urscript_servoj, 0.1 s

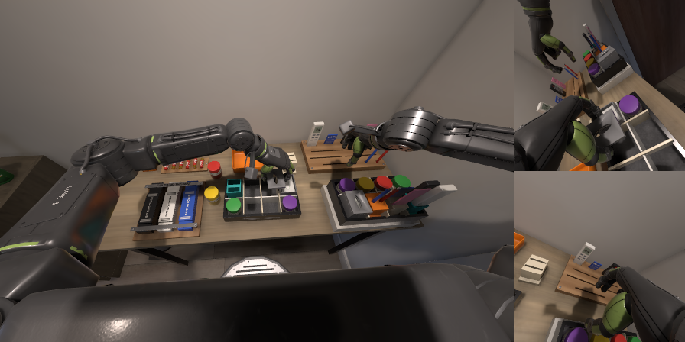R joints 114 76 -123 130 52 -68 78, 427 -320 200, 0 0 -100, 97 -25 0, 57, tips 15 11 125, 24 83 126, 6 83 126, -10 40 66, -22 39 59. L joints 71 19 -86 98 78 -54 -11, 401 -88 124, 0 0 -100, -4 100 0, 54, tips 15 -12 125, 23 -81 125, 7 -81 125, -10 -43 56, -22 -42 51. Torso joints 464. Base. Head -3 56. Camera 95 -7 621, 56 -3 -83, -6 -100 0
servoj([1.9984, 1.3252, -2.1437, 2.2757, 0.8994, -1.1908, 1.3655]) # right
rq_move(103) # right
set_thumb([0.015, 0.011, 0.125]) # right
set_index([0.024, 0.083, 0.126]) # right
set_middle([0.006, 0.083, 0.126]) # right
set_ring([-0.010, 0.040, 0.066]) # right
set_little([-0.022, 0.039, 0.059]) # right
servoj([1.2429, 0.3270, -1.4997, 1.7106, 1.3687, -0.9389, -0.1934]) # left
rq_move(113) # left
set_thumb([0.015, -0.012, 0.125]) # left
set_index([0.023, -0.081, 0.125]) # left
set_middle([0.007, -0.081, 0.125]) # left
set_ring([-0.010, -0.043, 0.056]) # left
set_little([-0.022, -0.042, 0.051]) # left
set_torso([0.464])
set_base([0.000, 0.000, 0.0000])
set_head([-0.0598, 0.9725])

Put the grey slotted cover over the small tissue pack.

servoj([1.9988, 1.3238, -2.1430, 2.2770, 0.8996, -1.1919, 1.3674]) # right
rq_move(104) # right
set_index([0.024, 0.083, 0.125]) # right
set_little([-0.021, 0.040, 0.059]) # right
servoj([1.2371, 0.1989, -1.5016, 1.6007, 1.3643, -0.9392, -0.2217]) # left
rq_move(153) # left
set_thumb([0.015, -0.024, 0.124]) # left
set_index([0.023, -0.075, 0.125]) # left
set_middle([0.007, -0.075, 0.124]) # left
set_ring([-0.010, -0.043, 0.055]) # left
set_little([-0.021, -0.041, 0.051]) # left
set_base([0.000, 0.000, 0.0001])
set_head([-0.0600, 0.9715])
